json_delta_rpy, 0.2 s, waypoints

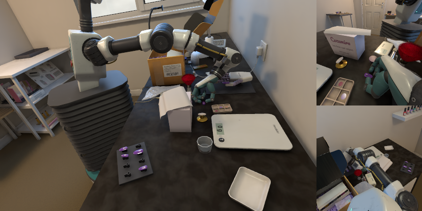R 416 -551 749, -36 -44 -82, -79 61 3, 7, tips 18 31 106, 18 63 108, 6 43 74, -10 41 66, -21 39 60. Base. Camera -5 -1057 1195, 31 78 -55, 87 -46 -16

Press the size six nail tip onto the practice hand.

{"arm": {"position": {"x": -0.5, "y": 0.2, "z": -0.6}, "thumb": {"thumb_x": 0.0, "thumb_y": -0.2, "thumb_z": 0.0}, "index": {"index_x": 0.0, "index_y": 0.1, "index_z": 0.0}, "middle": {"middle_x": 0.0, "middle_y": 0.0, "middle_z": 0.1}, "ring": {"ring_x": -0.1, "ring_y": 0.0, "ring_z": -0.4}, "little": {"little_x": -0.4, "little_y": 0.1, "little_z": 0.2}}, "base": {"forward": -0.1, "left": -0.1, "turn_left": 0.0}}
